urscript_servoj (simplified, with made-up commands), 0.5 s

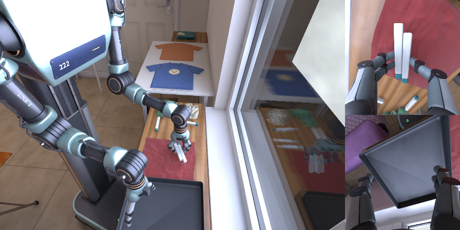R joints -1 -11 99 -11 -98 -92, 411 -181 142, 0 0 -100, 0 100 0, 126, tips 0 -75 146, 12 74 147, -12 74 147. L joints 1 -11 81 -11 -83 42, 416 161 61, 0 0 -100, -76 -65 0, 28, tips 0 22 145, 12 -23 147, -12 -22 147. Torso joints 851. Base. Camera 646 -423 846, -31 68 -66, 90 43 1
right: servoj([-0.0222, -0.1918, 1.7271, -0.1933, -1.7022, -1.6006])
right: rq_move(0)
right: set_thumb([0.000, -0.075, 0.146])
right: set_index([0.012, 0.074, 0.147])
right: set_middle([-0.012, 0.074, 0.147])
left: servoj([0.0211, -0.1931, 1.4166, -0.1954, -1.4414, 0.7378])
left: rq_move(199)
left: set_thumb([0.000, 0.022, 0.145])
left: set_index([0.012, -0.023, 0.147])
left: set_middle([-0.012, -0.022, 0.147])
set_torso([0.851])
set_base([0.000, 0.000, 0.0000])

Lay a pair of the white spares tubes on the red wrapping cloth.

right: servoj([-0.0237, -0.1923, 1.7291, -0.1940, -1.7023, -1.6012])
left: servoj([0.0198, -0.1934, 1.4190, -0.1955, -1.4419, 0.7373])
left: rq_move(229)
left: set_thumb([0.000, 0.013, 0.143])
left: set_index([0.012, -0.015, 0.145])
left: set_middle([-0.012, -0.015, 0.145])
set_base([-0.001, -0.003, -0.0565])
